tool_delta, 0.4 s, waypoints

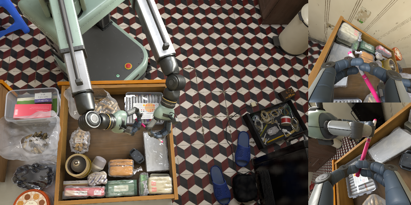R 26 1087 326, 74 64 20, -24 53 -82, 0, tips 0 -10 130, 12 0 127, -12 8 131. L 89 1086 260, -27 62 -73, -85 -52 -12, 0, tips 0 7 129, 12 0 128, -12 -8 131. Camera 1268, 7 93 36, 100 -8 0

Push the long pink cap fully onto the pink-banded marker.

R507504504t500509494i500497498m500488492 L500500500t500488493i500507495m500518487
